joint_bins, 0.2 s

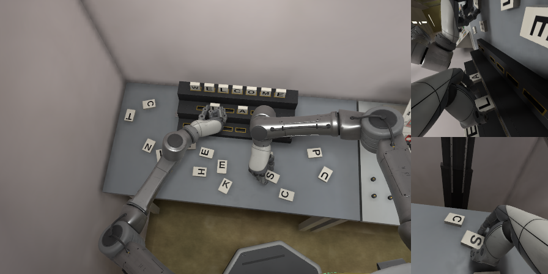R joints 69 26 -84 85 116 -80 -69, 470 -28 867, -22 -28 -93, -78 62 0, 21, tips 14 25 134, 16 77 135, 6 47 80, -11 43 71. L joints 36 44 -54 80 -39 18 15, 726 114 955, 89 -29 -36, 30 95 -1, 19, tips 14 -26 134, 17 -73 135, 7 -49 68, -11 -46 60. Torso joints 813. Base. Camera 198 185 2088, 35 -1 -94, -19 -98 -6

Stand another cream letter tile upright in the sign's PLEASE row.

128 128 128 128 128 128 128 40 128 129 128 128 126 128 128 128 128 128 128 128 127 129 128 129 128 128 128 46 128 128 128 128 127 128 128 128 128 128 128 128 128 128 128 128
